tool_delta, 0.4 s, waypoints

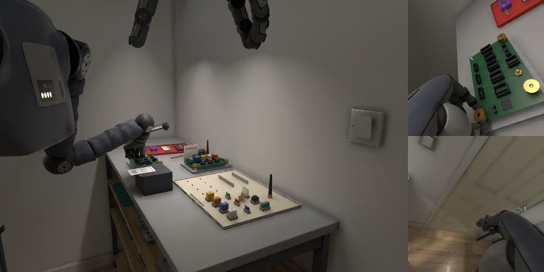R -9 -40 304, 0 100 0, 100 0 6, 96, tips 15 -12 123, 21 106 124, 4 106 125, -13 107 122, -28 104 102. L -276 371 1122, 0 100 0, 61 0 -80, 6, tips 15 -32 124, 15 -62 126, 7 -44 66, -10 -40 58, -21 -40 53. Base. Camera 414, 0 21 98, 100 0 0

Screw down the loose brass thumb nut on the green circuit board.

R500500500 L500500500500500537494t501487496i502513495m500500498r500499499l500499498
